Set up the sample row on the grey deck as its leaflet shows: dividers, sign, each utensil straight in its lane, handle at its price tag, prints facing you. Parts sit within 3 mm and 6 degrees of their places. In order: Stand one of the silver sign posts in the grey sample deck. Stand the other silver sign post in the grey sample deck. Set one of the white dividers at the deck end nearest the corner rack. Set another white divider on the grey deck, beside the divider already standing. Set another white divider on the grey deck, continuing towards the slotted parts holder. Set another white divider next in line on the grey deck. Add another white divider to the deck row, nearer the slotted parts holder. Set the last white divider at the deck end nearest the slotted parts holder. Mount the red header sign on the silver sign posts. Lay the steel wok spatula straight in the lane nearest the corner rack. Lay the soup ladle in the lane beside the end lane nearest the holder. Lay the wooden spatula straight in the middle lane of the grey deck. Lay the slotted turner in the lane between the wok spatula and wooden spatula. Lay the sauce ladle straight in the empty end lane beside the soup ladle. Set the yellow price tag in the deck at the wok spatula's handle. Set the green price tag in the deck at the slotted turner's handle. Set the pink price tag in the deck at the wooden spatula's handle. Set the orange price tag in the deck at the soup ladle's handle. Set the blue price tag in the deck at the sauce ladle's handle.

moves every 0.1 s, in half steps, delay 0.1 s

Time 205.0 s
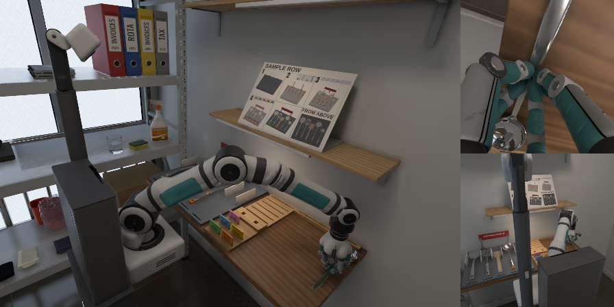C524 R598682422502600502489498599008t500481645i506498649m505509647r495503646l481492646e501585425

R497444501i487505492
R497440501m493488492
R497448501l508506495
R498466499t500506497i487505492m493487491r509492492l509506495
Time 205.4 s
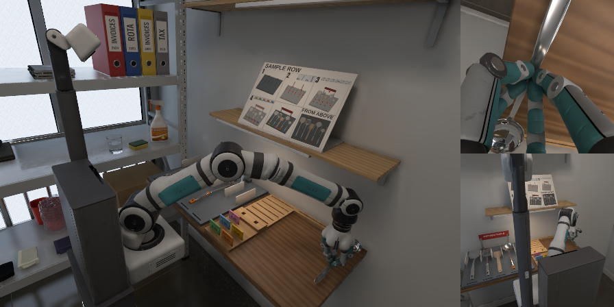C524 R598670422503600502489498599008t500481646i505498649m505509648r495503647l482491646e498581425

Ri486505491r510491492l509507495
hold
R497498501
R495496502
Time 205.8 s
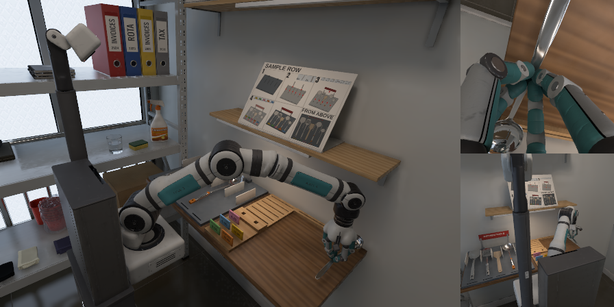C524 R598668421502600502489498599008t500481645i504498648m504509648r494504647l482491646e498581425

R480490507504500505500
R461486513508500511500
R442480523507500516500
R429480534507500516500
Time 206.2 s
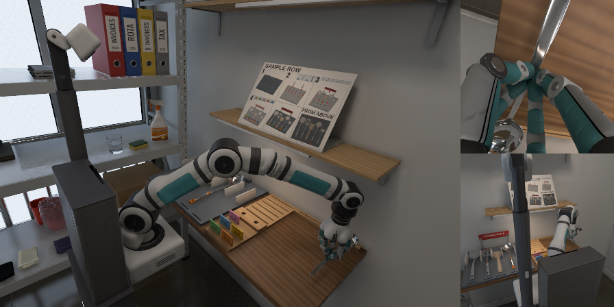C524 R593666423497600505489494599008t500481645i504498648m504509648r494504647l482491646e496579425

R422486553506498510500
R417492566
R416494572
R417496575502498501500
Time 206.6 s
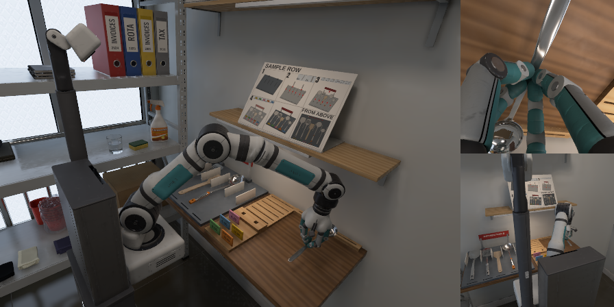C524 R576664436491599508489491599008t500481645i504498648m504509648r494504647l482491646e487569428

R419498576
R420498574
R420498574500498500500
R420498574
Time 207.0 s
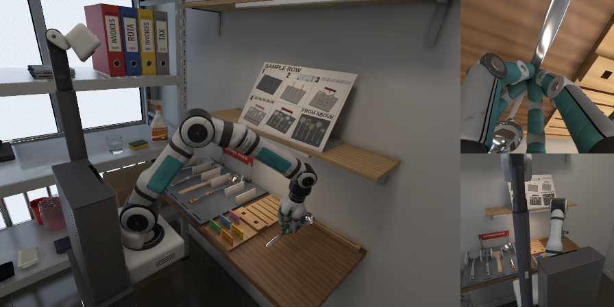C524 R556664454491599508488491599008t500481645i504498648m504509648r494504647l482491646e471558435

R420496574
R420496574502498501500
R421498573
R421498573502498501500
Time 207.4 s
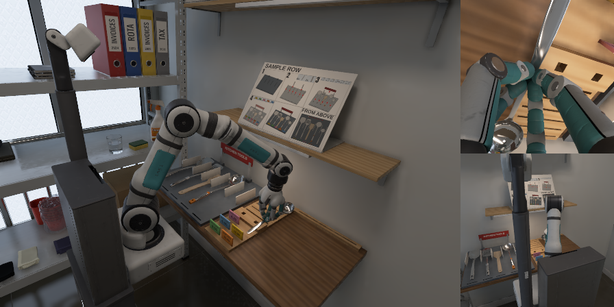C524 R541664469491599508487491599008t500481645i504498648m504509648r494504647l482491646e462554438

R421498573
R422498571502498501500
R427500562
R431500558500498500500
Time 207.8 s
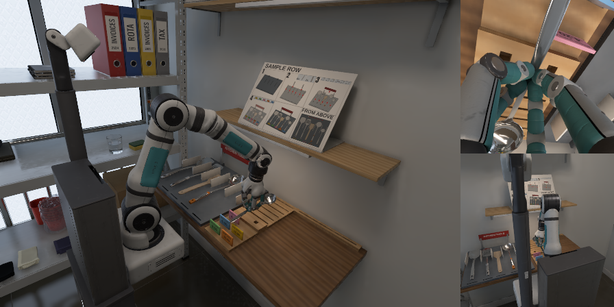C524 R524664485491599508486490598008t500481645i504498648m504509648r494504647l482491646e452551440

R435498555
R435500555
R433500554
R434500553
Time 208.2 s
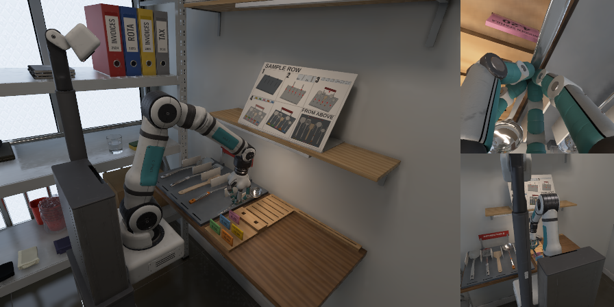C524 R510665497491599507485491598008t500481645i504498648m504509648r494504647l482491646e446549441

R435500551502498501500
R438500550
R448498540
R464498528
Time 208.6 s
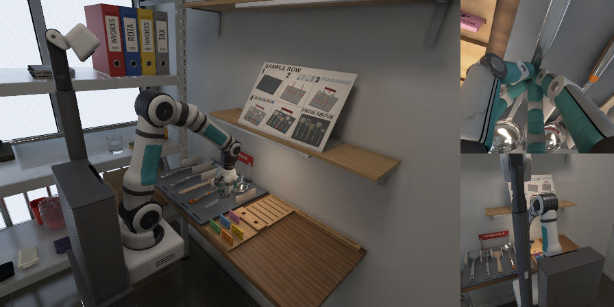C524 R496665509491599508484491598008t500481645i504498648m504509648r494504647l482491646e442549442

R482498513
R495500502
hold
hold
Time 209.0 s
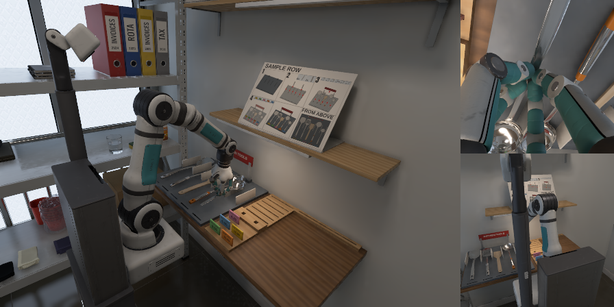C524 R492665512491599508484491598008t500481645i504498648m504509648r494504647l482491646e441549443

hold
hold
R502498497
R503498495
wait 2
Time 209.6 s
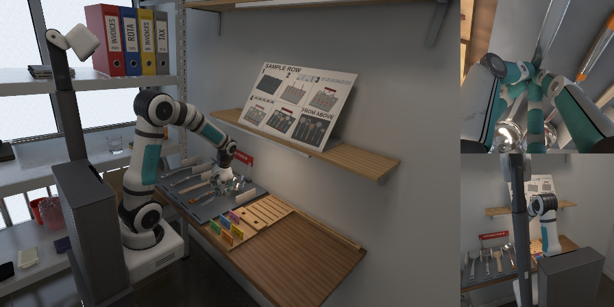C524 R493665512490599508484491598008t500481645i504498648m504509648r494504647l482491646e441549443

hold
R503512499498500499500
R504526500495500497500
R503536499
